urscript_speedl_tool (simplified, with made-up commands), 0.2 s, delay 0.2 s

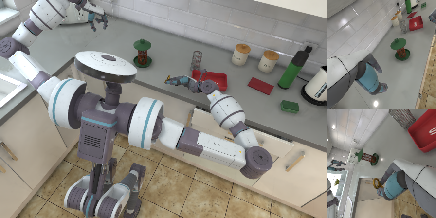R 86 936 997, -99 10 -3, 3 50 86, 2, tips 22 43 153, 24 74 154, 9 56 79. L -356 814 1336, 1 100 -1, -87 0 -49, 24, tips 21 -28 154, 22 -89 155, 9 -54 93. Camera 1958, 5 76 64, 100 -6 0

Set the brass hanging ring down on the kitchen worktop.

right: speedl(in_tool([0.076, 0.196, 0.055, -0.56, -0.27, -0.24]), a=5)
right: rq_move(255)
right: set_thumb([0.000, 0.000, 0.000])
right: set_index([0.000, 0.000, 0.000])
right: set_middle([0.000, 0.000, 0.000])
left: speedl(in_tool([0.000, 0.000, 0.000, 0.00, 0.00, 0.00]), a=5)
left: rq_move(203)
left: set_thumb([0.000, 0.000, 0.000])
left: set_index([0.000, 0.000, 0.000])
left: set_middle([0.000, 0.000, 0.000])
